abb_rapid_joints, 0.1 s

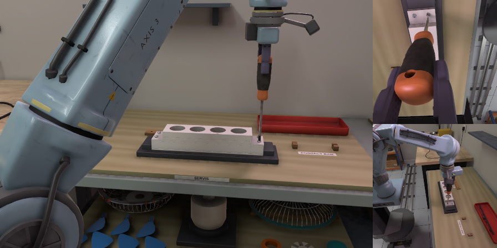R joints 46 33 27 74 -42 91 -144, 551 -280 235, 1 -1 -100, -99 -14 -1, 31. Torso joints 430. Base. Camera -241 -236 367, 94 15 -32, 16 -99 -1
MoveAbsJ [45.7,32.8,27.3,73.7,-42.0,91.1,-143.9], vmax, fine, tool0;
g_MoveTo 30.6;
Set_torso [430.3];
Set_base [0.0,0.0,0.0];

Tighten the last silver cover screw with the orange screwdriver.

MoveAbsJ [42.5,32.3,22.8,73.7,-39.2,90.9,-123.2], vmax, fine, tool0;
g_MoveTo 0.0;
